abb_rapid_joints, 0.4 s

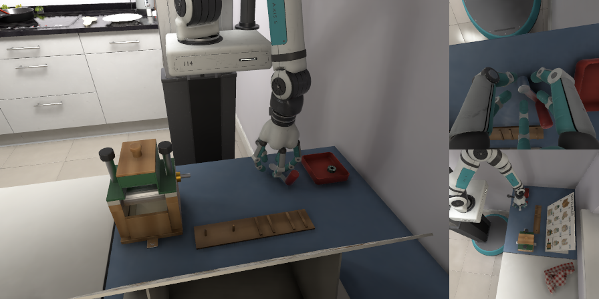R joints -24 37 126 -2 20 -3, 410 154 38, -6 -4 -100, 88 48 -7, 50, tips 0 -33 147, 31 -10 147, 19 27 146, -20 26 147, -31 -10 147. Torso joints 719. Base. Camera 967 -90 534, -79 15 -60, 19 98 -1
MoveAbsJ [-24.0,36.8,126.4,-1.6,20.4,-3.2], vmax, fine, tool0;
g_MoveTo 49.8;
Set_thumb [0.0,-32.8,146.8];
Set_index [31.4,-10.2,146.6];
Set_middle [19.4,26.6,146.5];
Set_ring [-19.7,26.5,146.8];
Set_little [-31.4,-10.2,146.5];
Set_torso [719.3];
Set_base [0.0,0.0,0.0];

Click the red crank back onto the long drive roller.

MoveAbsJ [-24.0,39.1,126.6,-1.9,17.8,-2.9], vmax, fine, tool0;
g_MoveTo 36.0;
Set_thumb [0.0,-24.9,146.8];
Set_index [24.0,-7.8,146.6];
Set_middle [15.1,20.9,146.6];
Set_ring [-14.7,19.4,146.9];
Set_little [-24.4,-7.9,146.6];
Set_base [0.1,-0.2,0.0];
